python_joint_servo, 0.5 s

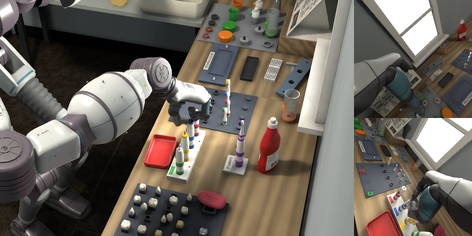R joints 120 34 -93 121 57 -59 43, 625 93 112, 2 -1 -100, 62 79 0, 2, tips 24 40 134, 27 71 136, 9 55 84. L joints 20 66 56 113 77 -97 3, 513 653 318, 0 0 -100, -100 0 0, 119, tips 21 13 152, 30 -130 154, 6 -130 154. Torso joints 289. Camera 1278 -934 1269, -41 60 -68, 83 55 -2
right.servo_j([2.086, 0.589, -1.625, 2.114, 0.987, -1.026, 0.757])
right.gripper.move(0.002)
right.move_thumb(0.024, 0.040, 0.134)
right.move_index(0.027, 0.071, 0.136)
right.move_middle(0.009, 0.055, 0.084)
left.servo_j([0.356, 1.146, 0.977, 1.978, 1.344, -1.688, 0.048])
left.gripper.move(0.119)
left.move_thumb(0.021, 0.013, 0.152)
left.move_index(0.030, -0.130, 0.154)
left.move_middle(0.006, -0.130, 0.154)
torso.move(0.289)

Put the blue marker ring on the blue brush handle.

right.servo_j([2.079, 0.589, -1.627, 2.112, 0.978, -1.024, 0.758])
right.gripper.move(0.000)
right.move_thumb(0.024, 0.041, 0.133)
right.move_index(0.027, 0.070, 0.135)
